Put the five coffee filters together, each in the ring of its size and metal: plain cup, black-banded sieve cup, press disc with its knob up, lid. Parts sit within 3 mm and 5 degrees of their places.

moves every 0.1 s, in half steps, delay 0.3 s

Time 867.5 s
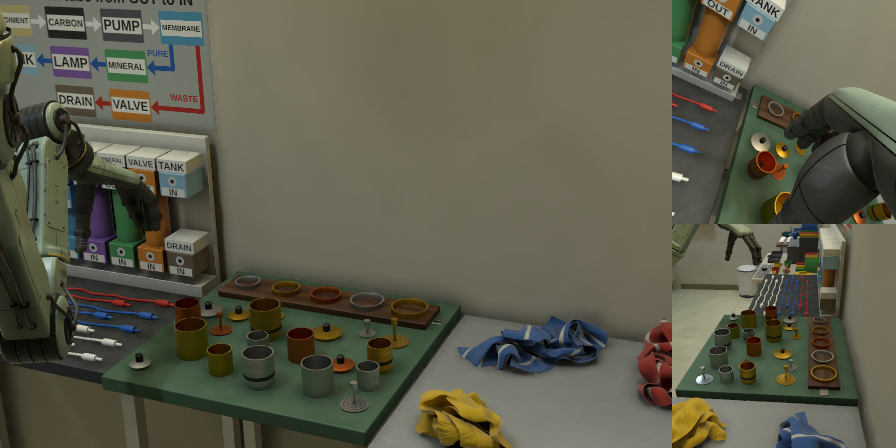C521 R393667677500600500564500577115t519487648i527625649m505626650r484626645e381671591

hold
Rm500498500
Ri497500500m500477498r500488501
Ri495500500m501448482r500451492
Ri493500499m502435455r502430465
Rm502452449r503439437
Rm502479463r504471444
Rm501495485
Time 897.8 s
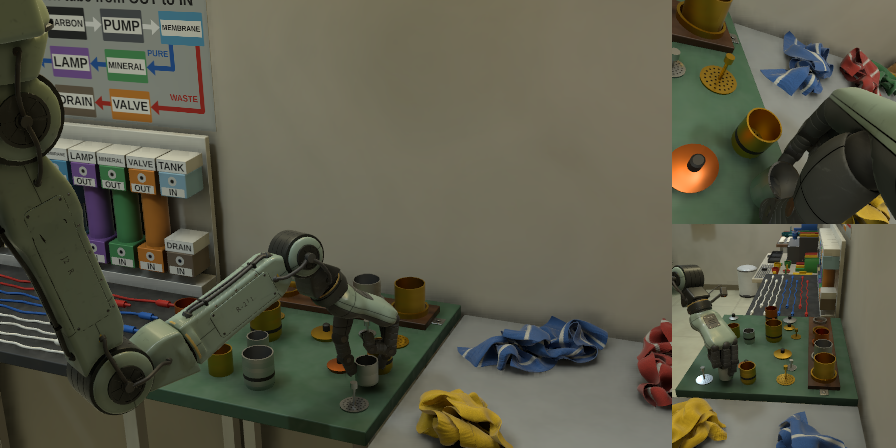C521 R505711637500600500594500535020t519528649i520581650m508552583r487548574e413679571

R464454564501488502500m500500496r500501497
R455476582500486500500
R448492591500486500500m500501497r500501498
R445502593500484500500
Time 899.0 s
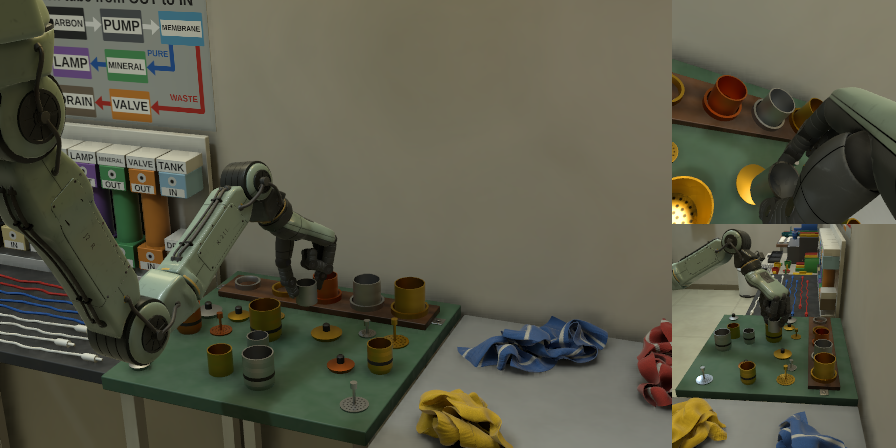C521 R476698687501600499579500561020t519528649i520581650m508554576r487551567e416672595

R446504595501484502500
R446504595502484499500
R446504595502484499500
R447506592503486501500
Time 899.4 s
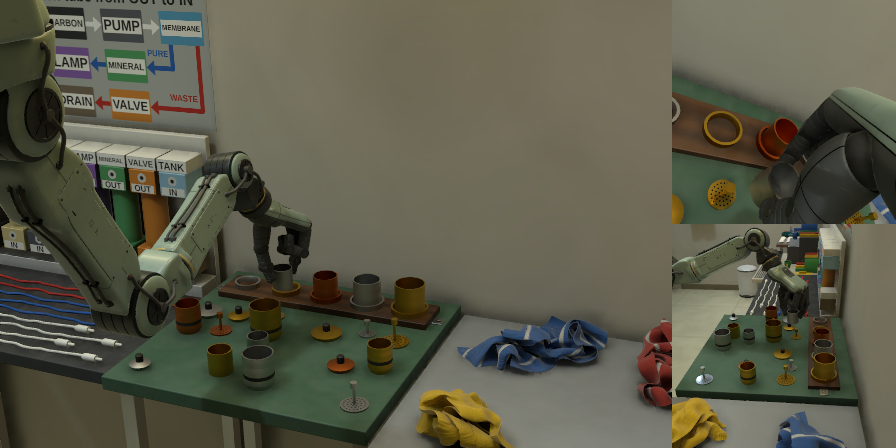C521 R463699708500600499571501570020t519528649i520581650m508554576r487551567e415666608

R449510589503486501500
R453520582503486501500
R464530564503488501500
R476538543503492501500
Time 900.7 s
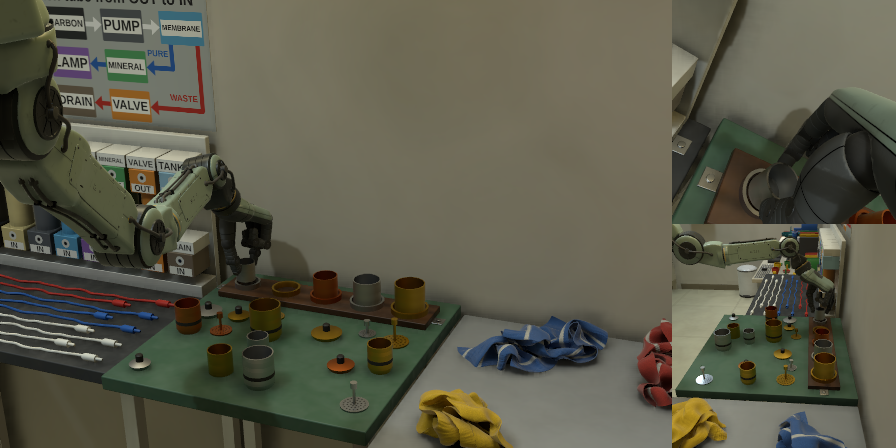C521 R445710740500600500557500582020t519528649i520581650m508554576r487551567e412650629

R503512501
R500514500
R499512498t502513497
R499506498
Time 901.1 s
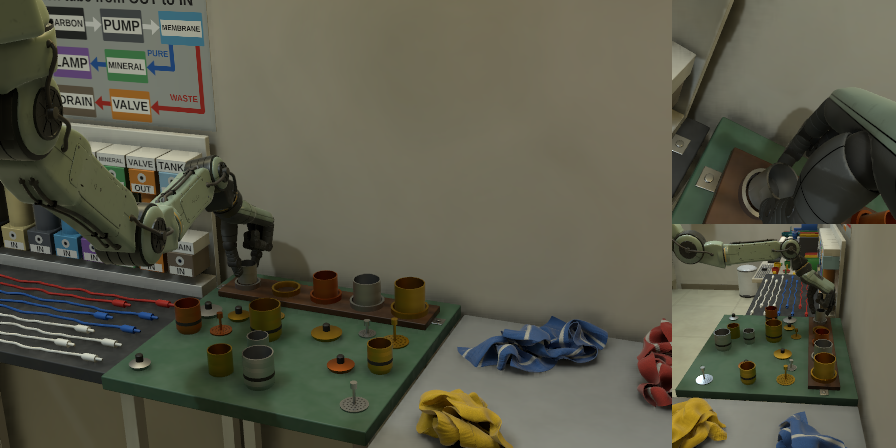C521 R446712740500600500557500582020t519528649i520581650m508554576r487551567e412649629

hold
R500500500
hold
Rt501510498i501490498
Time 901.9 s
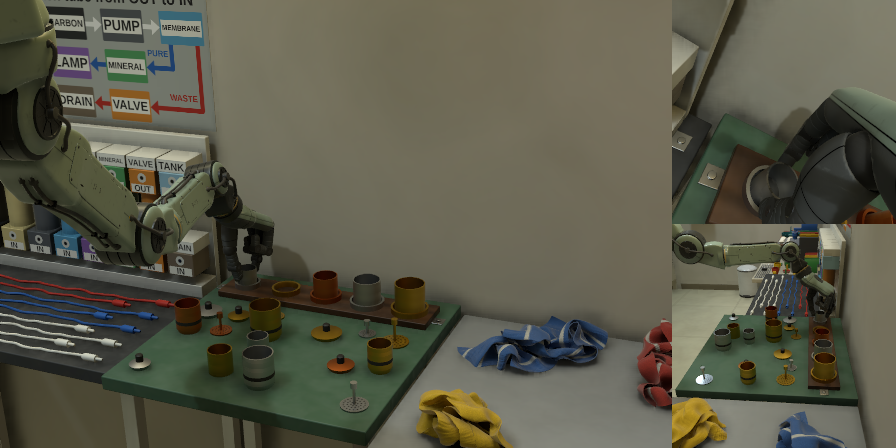C521 R446713740500600500557500582021t520528649i520582650m508554576r487551567e412650629

Rt500499500i500501500
R500498500t500497500i500503500
R500490500t500493500i500508500m500499504r500499503
R501478497t500491500i500510500m500499507r500499506
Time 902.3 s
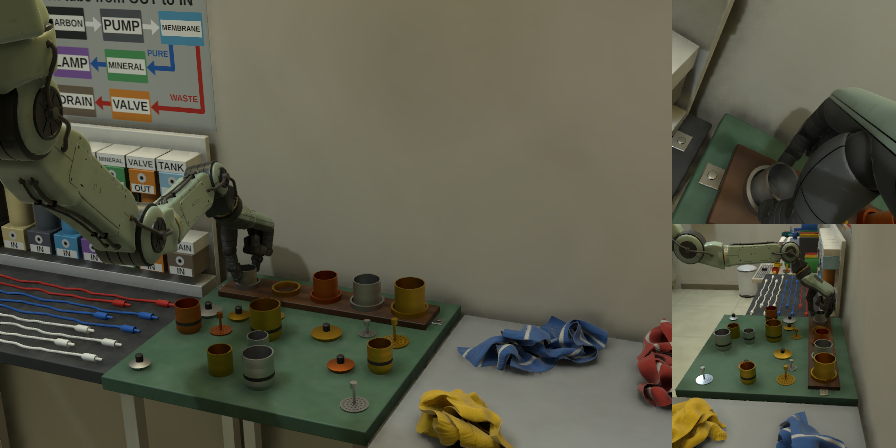C521 R446714740500600500557500582023t520526649i520583650m508554576r487551567e412649629

R500466487t500490500i500511500m500500507r500499507
R499460474500498500500i500508500m500500507r500499507
R495468453t500497500m500500507r500499506
R495480434500498500500r500498505
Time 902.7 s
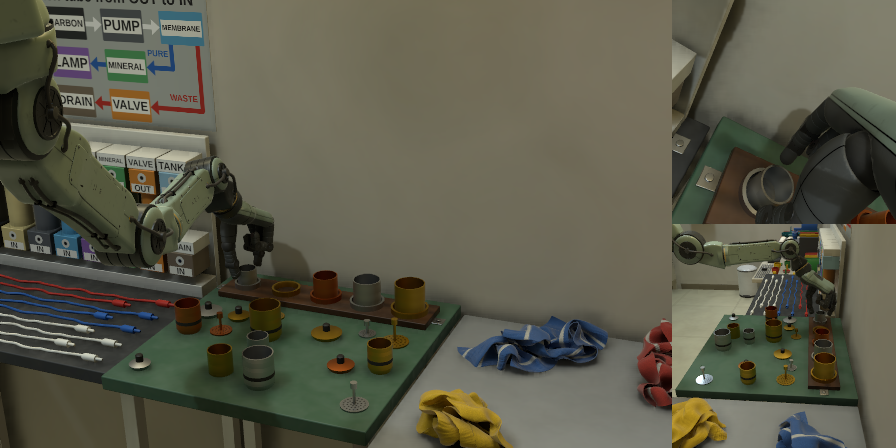C521 R446709739500600500557500582037t520517649i520593650m508553582r487550573e412651628

R495488420498496501500r500499503
R494494410498494501500
R493498401m500500501
R491500398498496501500
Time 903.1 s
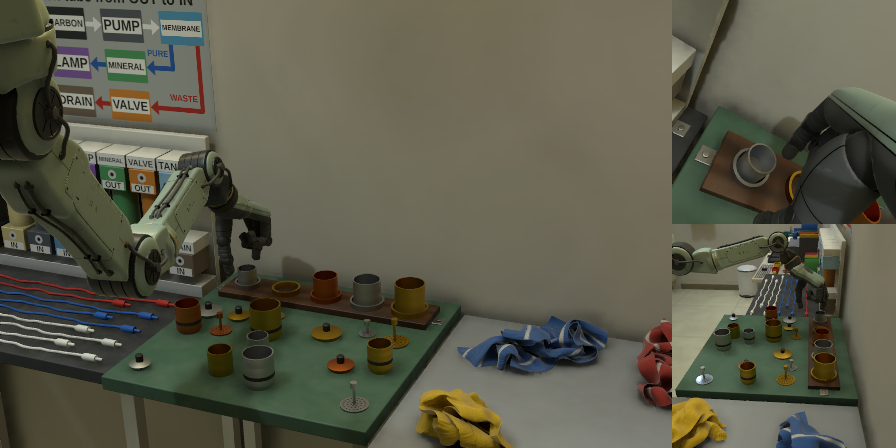C521 R445704725500600500555499583042t520514649i520598650m508553589r487548579e410662615

R493500397498494501500
R493502397
R491502398498496501500
R494500399498494501500
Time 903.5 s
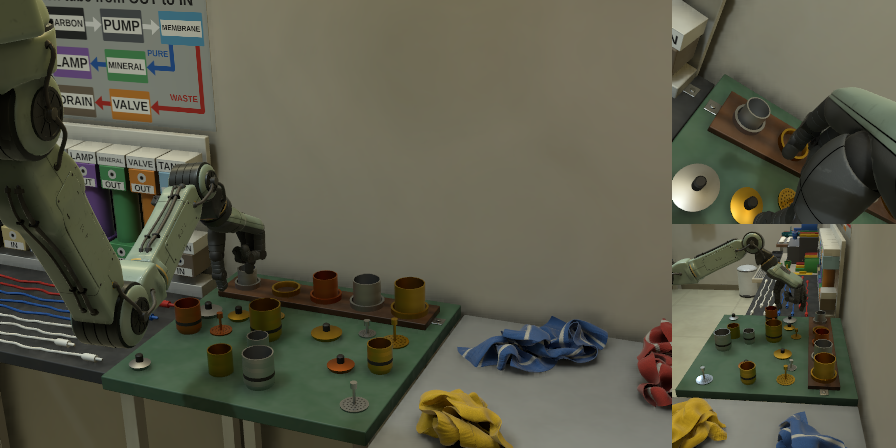C521 R443703703501600501552499585042t520514649i520598650m508553590r487548580e407673597

R493500397496494502500
R493502397496496502500
R493504401498496501500
R493506406498496501500
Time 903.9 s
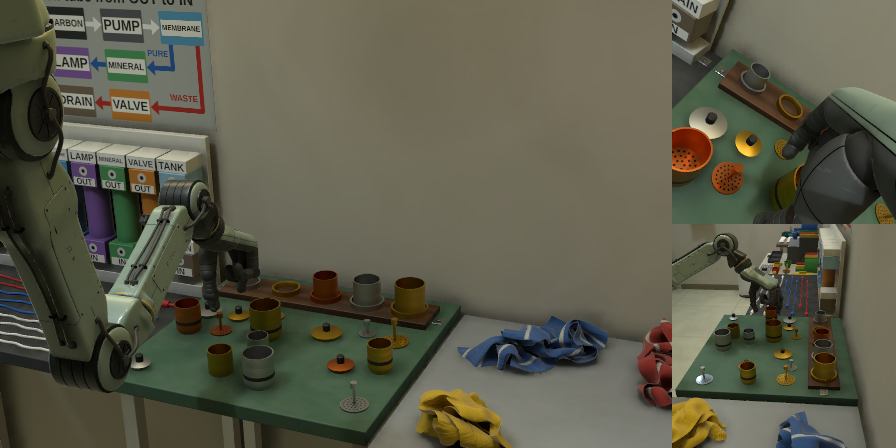C521 R441703681500600501549499587042t520514649i520598650m508553590r487548580e402680578

R492514419498496501500
R495522438
R499524461498498501500
R500522482
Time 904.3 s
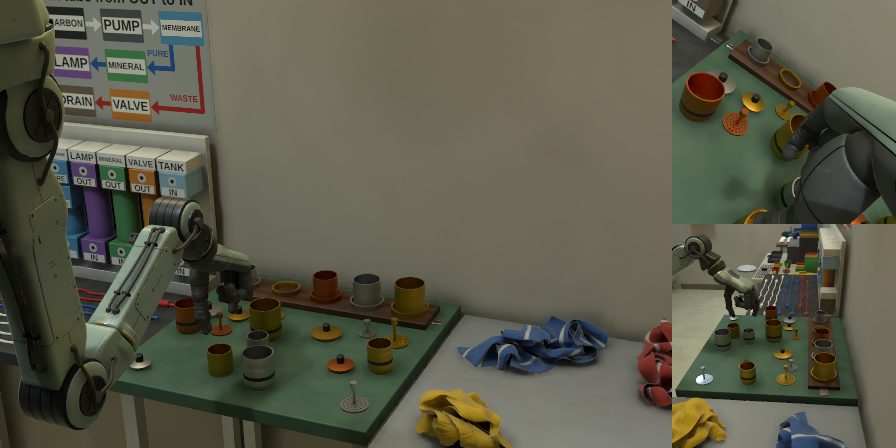C521 R440704660500600501546499589042t520514649i520598650m508553590r487548580e396682560

R499516494
hold
hold
R500500500
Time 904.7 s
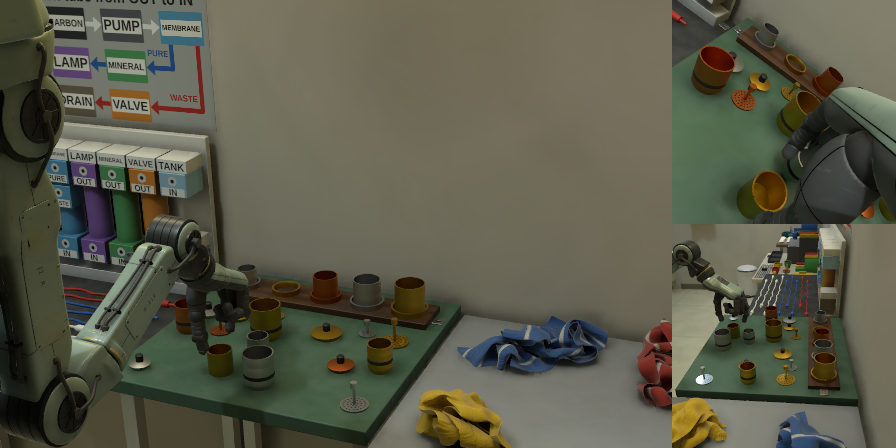C521 R439709655500600500546500589042t520514649i520598650m508553590r487548580e393682554

hold
R502508499t500504500i500497500
R502522499t500505500i500495500
R501530497
R501530497t499504500i499495500
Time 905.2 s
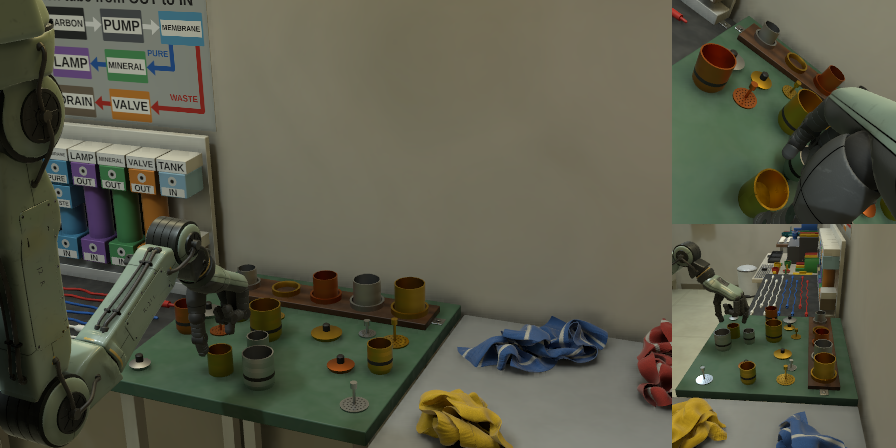C521 R439709655500600500546500589041t520515649i520598650m508553590r487548580e393682554

R500524500t499504500i499495500
R500514500i500495500
R501506502t500504500i500494500
Rt500504500i500494500
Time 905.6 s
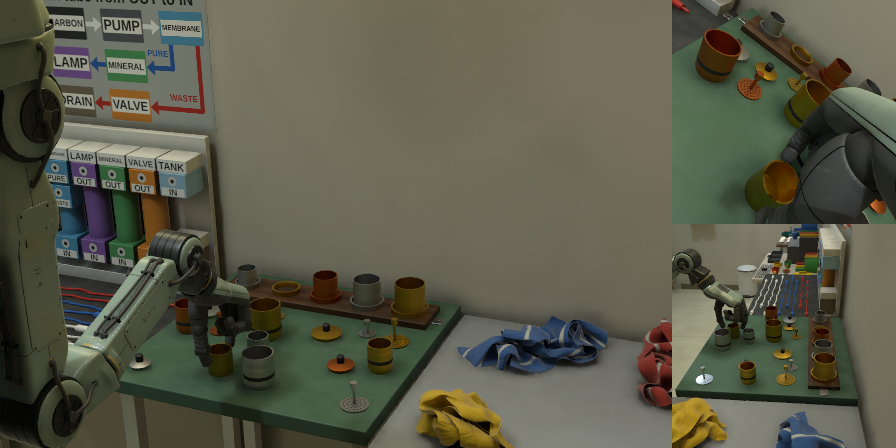C521 R440716654499600500546500589033t519520649i519591650m508553590r487548580e392682552

R500500500t500504500i500494500
Rt501504500i501494500
Ri501495499m500500499
Rt501509499i501491498m500500496r500500497
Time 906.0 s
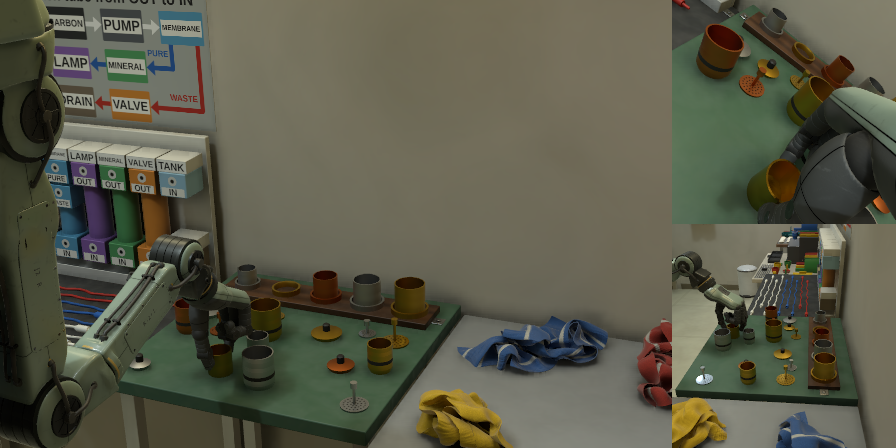C521 R440717655500600500546500589026t519524649i519586650m508553590r487548580e392682552

R500494500t501513497i501488497r500500496
R500482500m500500496
R501460502t501515497i502487497m500500496r500500497
R503436507m500500496r500500497
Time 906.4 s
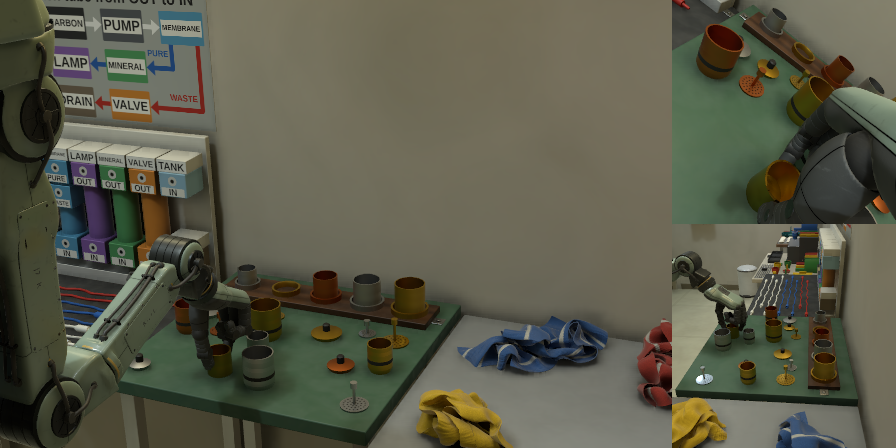C521 R440716654500600500546500589025t519524649i520583650m508553586r487549577e392682552

R509428523t501514498m500500496r500500497
R515434546m500500496r500500497
R523450571m500500496r500501497
R530470590
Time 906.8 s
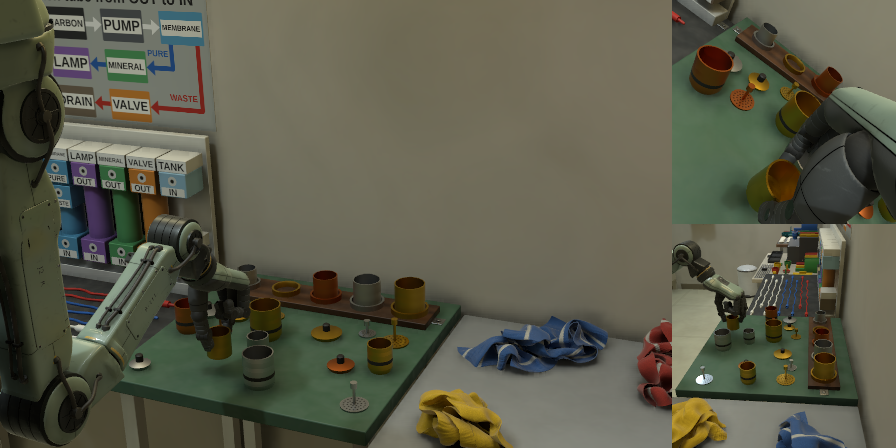C521 R441704657500600501546500589024t519525648i520583650m509553582r487549573e395682558

R534482599m500501497r500501497
R536490603
R536494603
R536494603r500502498
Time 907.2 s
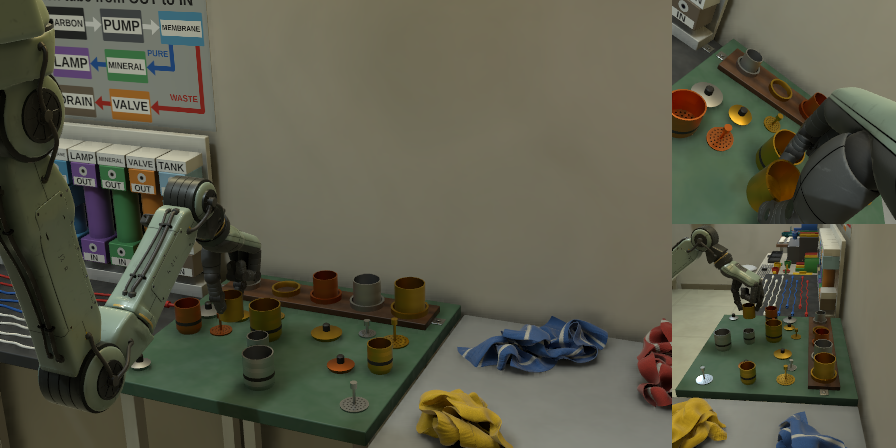C521 R447696675499600499546501589024t519525649i520583650m509553577r487550570e405679578

R537494604
R537496604
R535498601
R534498599
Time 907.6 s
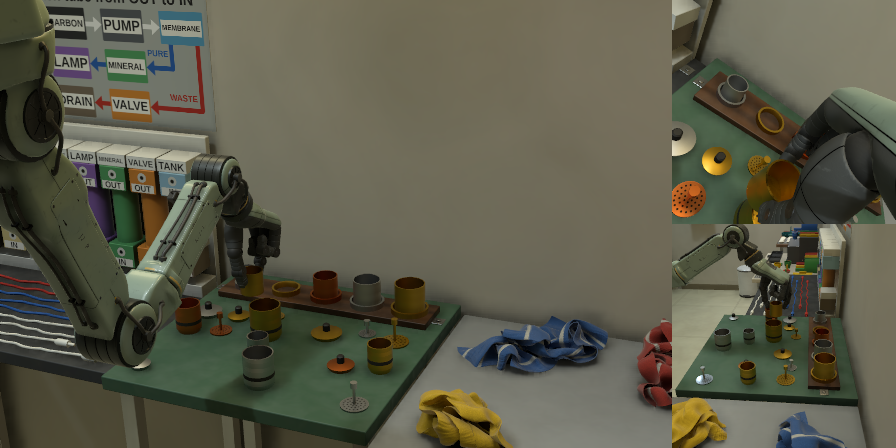C521 R455695698499600499545501589025t519525649i520583650m509554576r487551567e413671598

R531508592
R526524578
R523540562
R515550541
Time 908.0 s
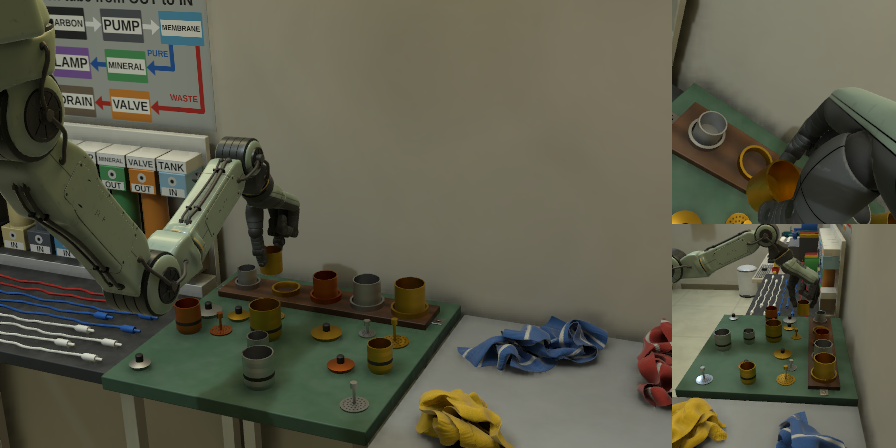C521 R462695720499600499545502589025t519525649i520583650m509554576r487552567e420659615

R508554521
R503542507
R500526500
hold
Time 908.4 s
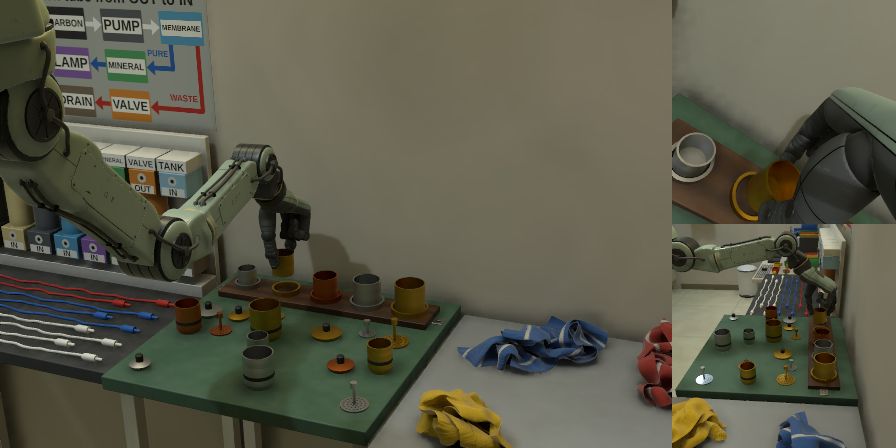C521 R466705730499600499545501589025t519525649i520583650m509554576r487552567e423652623

R501506497
hold
hold
R501502502
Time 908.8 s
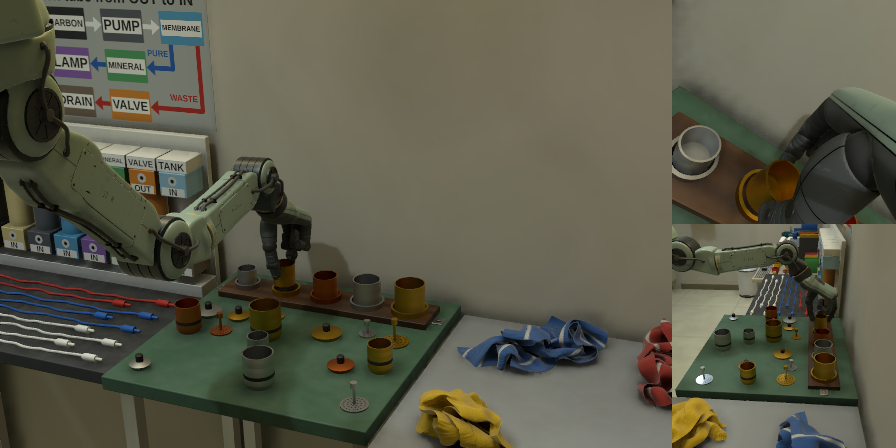C521 R466708730500600500546500589025t519525649i520583650m509554576r487552567e423653622

R501506502
R503512501
R502518499
R500516500
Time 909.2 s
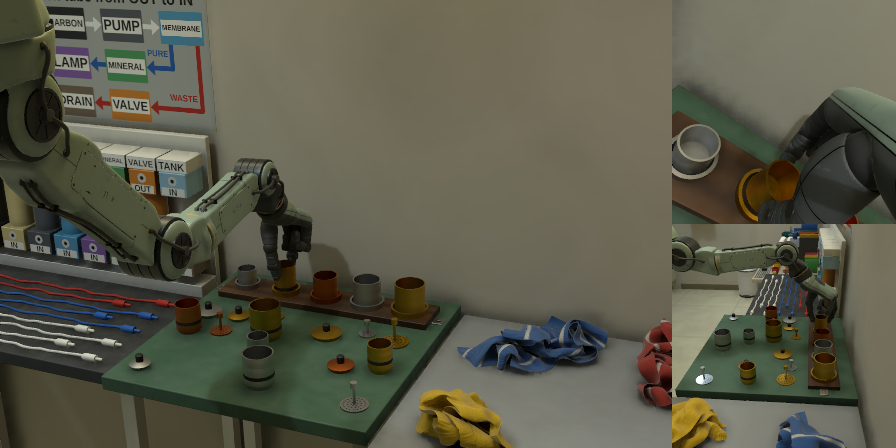C521 R466709731500600500546500589025t519525649i520583650m509554576r487552567e423653622

R500514500
R500506500
hold
hold
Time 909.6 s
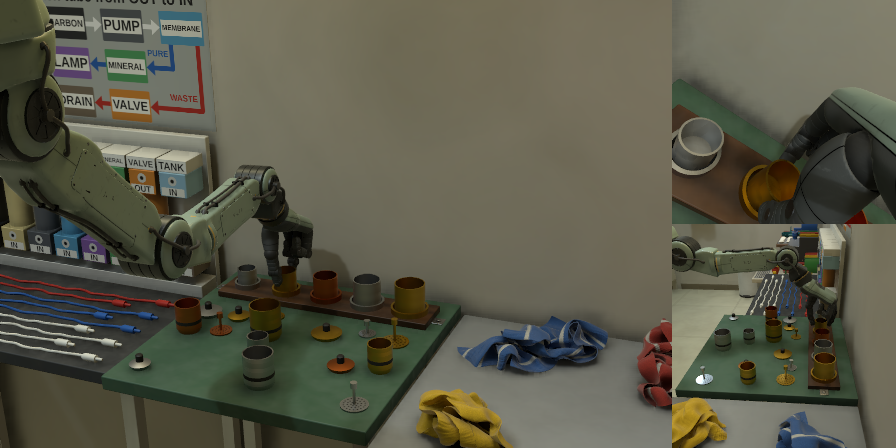C521 R466713731500600500546500589025t519525649i520583650m509554576r487552567e423652623

R500502500t501507499i501493499
Rt500501500i500499500
Rt500499500i500501500
hold
Rt500499500i500501500
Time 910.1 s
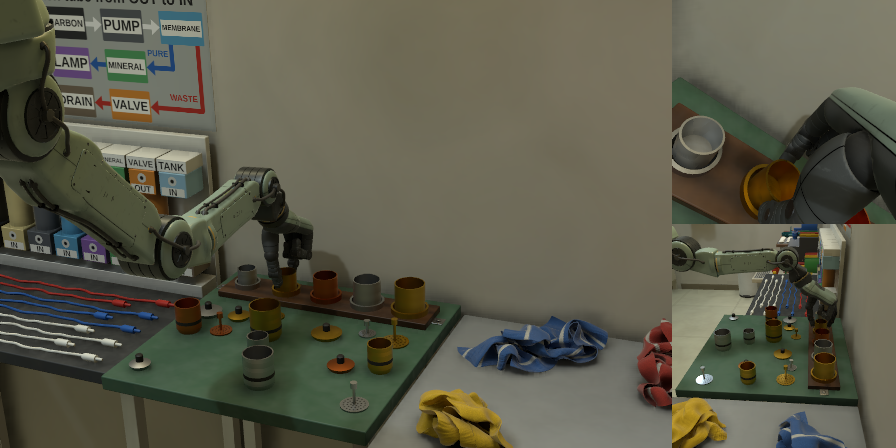C521 R466713731500600500546500589025t519525649i520584650m509554576r487552567e423652623

R499500498t500499500i500501500
R499488498t500495500i500505500m500500501r500500501
R499476498t500493500i500511500m500499506r500498506
R499462489m500500507r500497508
R496454473500502500500i500506500m499500507r500497508
R492462451500504500500t501499500i500501500m499500507r500499506
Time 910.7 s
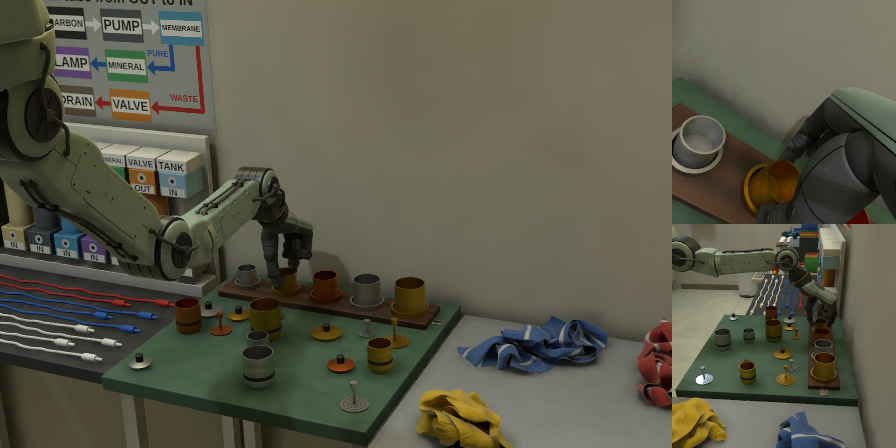C521 R466711730500600500546500589031t519521649i520588650m509554577r487552568e423653622

R488476433498504501500m500499506r500500504
R486484416498506501500r500500503
R485490403498508501500t500501500
R483494395498508501500m500500501
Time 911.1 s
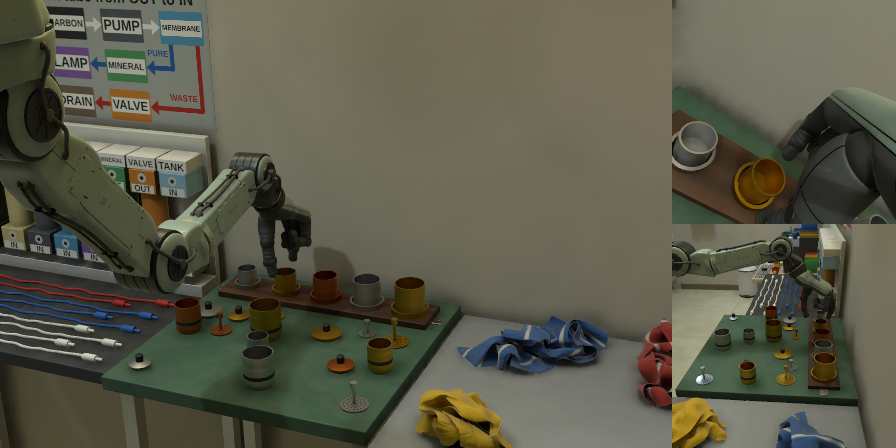C521 R465703722500600501547499588039t519516649i520596650m508553586r487548577e420661614

R484496392498506501500
R484496392498506501500
R482496393498508501500
R483500395498508501500
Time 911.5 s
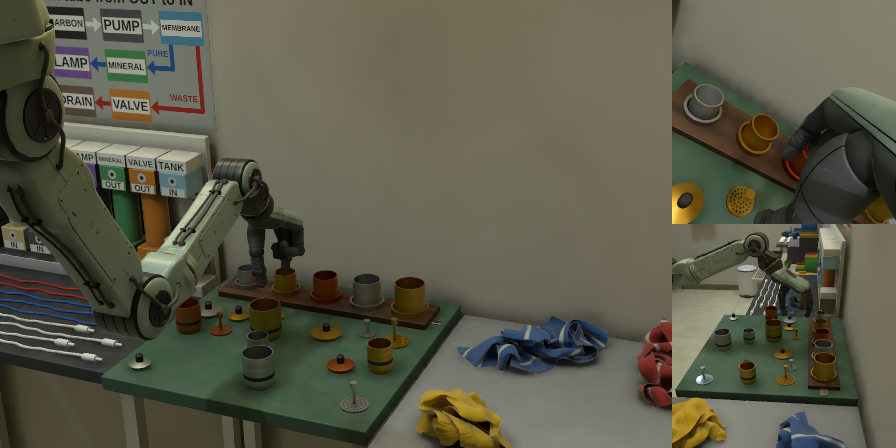C521 R461701701500600501552499585038t520516649i520596650m508552589r487548579e414672596

R483508400496508502500
R485520414496506500500
R490534438497504499500
R495538462498504501500
